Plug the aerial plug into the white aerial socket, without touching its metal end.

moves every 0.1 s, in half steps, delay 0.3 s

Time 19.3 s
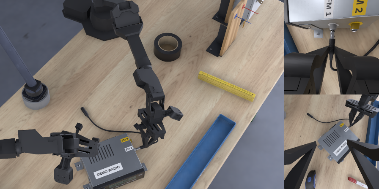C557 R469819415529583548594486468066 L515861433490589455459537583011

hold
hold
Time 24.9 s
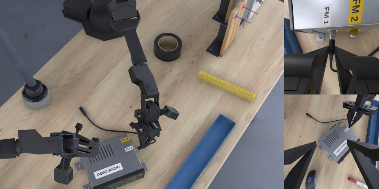C557 R469819415529583548594486468066 L514861433493586449462545581011

L328468461510528515500
L328470464510528515500
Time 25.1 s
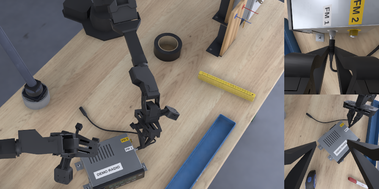C557 R469819415529583548594486468066 L513861433491588453461540583011

L329470465508528515500
hold
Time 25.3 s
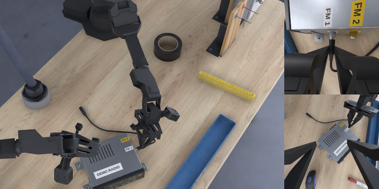C557 R469819415529583548594486468066 L513861432489590457460536584011

hold
L328456464486528506500
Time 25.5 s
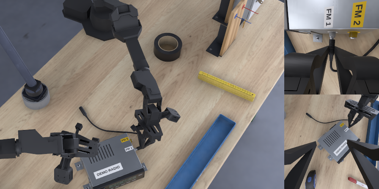C557 R469819415529583548594486468066 L513861432487591460459532586011

L325444461476530502500
L326440462469530498500
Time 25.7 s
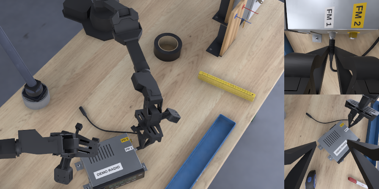C557 R469819415529583548594486468066 L513861432487591461459531586011

L329440462466528498500
L331442464465526497500
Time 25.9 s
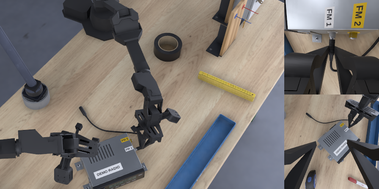C557 R469819415529583548594486468066 L513861432488590459460533585011

L333446464467524497500
L331456461480524503500
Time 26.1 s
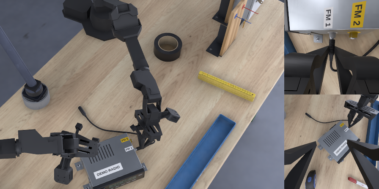C557 R469819415529583548594486468066 L513861432491588453462541583011

L329466460495526509500
L328470458506526514500
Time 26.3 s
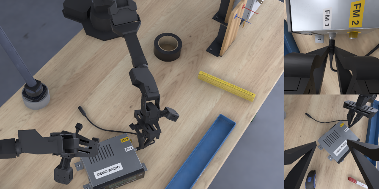C557 R469819415529583548594486468066 L513861432493585449463545581011

L328474458513526515500
L328484464517526516500
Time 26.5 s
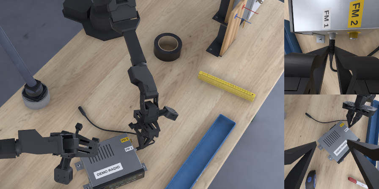C557 R469819415529583548594486468066 L513861432493585448462546580011

L326490468519526518500
L328492470
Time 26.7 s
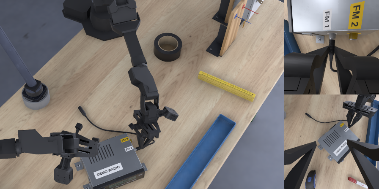C557 R469819415529583548594486468066 L512861432490588454460539583011

hold
L329490471500528511500
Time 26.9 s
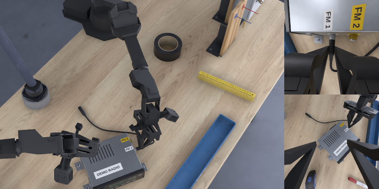C557 R469819415529583548594486468066 L512861432488590459459534585011

hold
hold
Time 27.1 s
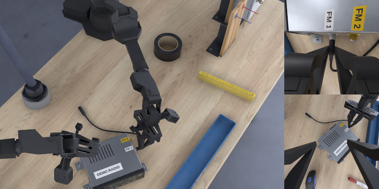C557 R469819415529583548594486468066 L512861432488591460459532585011

L366474470495522506500
L403458472492516503500
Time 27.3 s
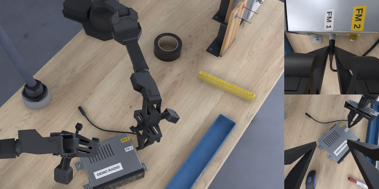C557 R469819415529583548594486468066 L512861432487591460459532586011

L441456478492510500500
L478458485490504499500
L507460493491500497500
L528460499491496495500
L533460500
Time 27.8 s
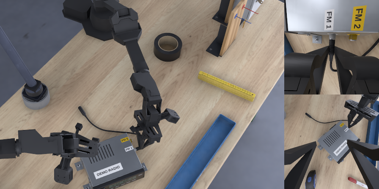C557 R469819415529583548594486468066 L512861432488591460460532586011

L531460499
L515458495491498497500
L501458490491500497500
L497458489
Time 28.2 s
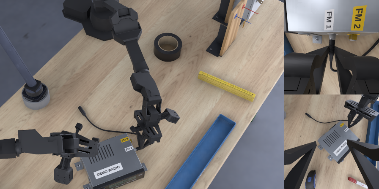C557 R469819415529583548594486468066 L512861432488591460460532586011

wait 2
L497458489491502497515
L497456489
hold
L498454490
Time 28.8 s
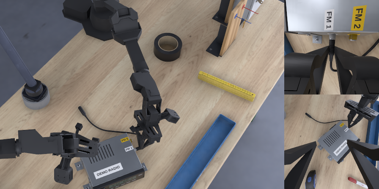C557 R469819415529583548594486468066 L512861432488591460460532586017

L501442493490500496500
L506428500
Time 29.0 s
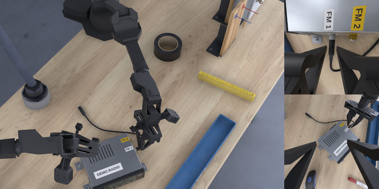C557 R469819415529583548594486468066 L512861432488591460460532586026

L507406510486496492500
L509382520480492486514
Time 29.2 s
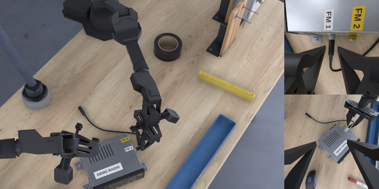C557 R469819415529583548594486468066 L512861432488591461460532586026

L512364528473488480500
L512356534467484474527
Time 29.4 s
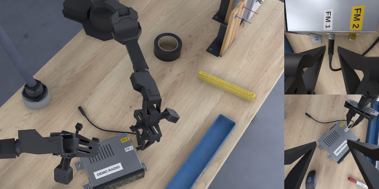C557 R469819415529583548594486468066 L512860433488591460460532586026

L510354539462484470500
L507356542461488469522
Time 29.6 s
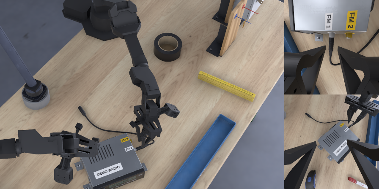C557 R469819415529583548594486468066 L513853435493590456459537583035

L502372538465492473500
L502394530471494481500
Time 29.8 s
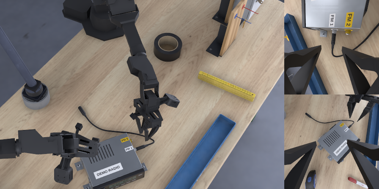C557 R469819415529583548594486468066 L515843439504585448457548576057

L500422517
hold
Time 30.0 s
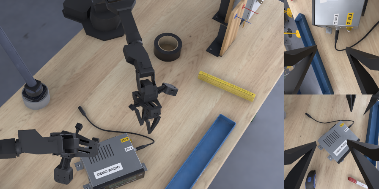C557 R469819415529583548594486468066 L516838442510582443459555572066

L497452503490500496500
hold
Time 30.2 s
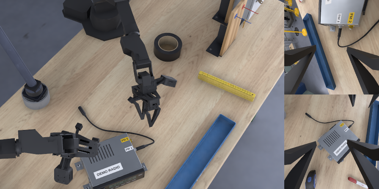C557 R469819415529583548594486468066 L516833444514579440460560569066

hold
hold
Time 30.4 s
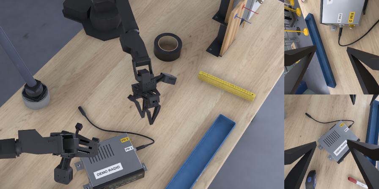C557 R469819415529583548594486468066 L516833444514579440460560569066

hold
hold
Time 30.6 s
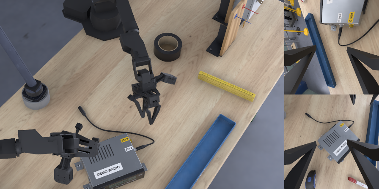C557 R469819415529583548594486468066 L516833444514579440460560569066

hold
hold
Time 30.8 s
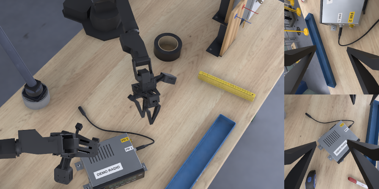C557 R469819415529583548594486468066 L516833444514579440460560569066

hold
hold
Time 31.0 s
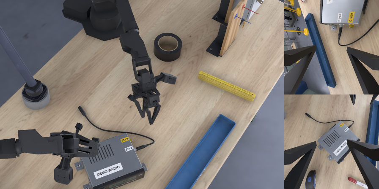C557 R469819415529583548594486468066 L516833444514579440460560569066

hold
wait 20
L497456497
done
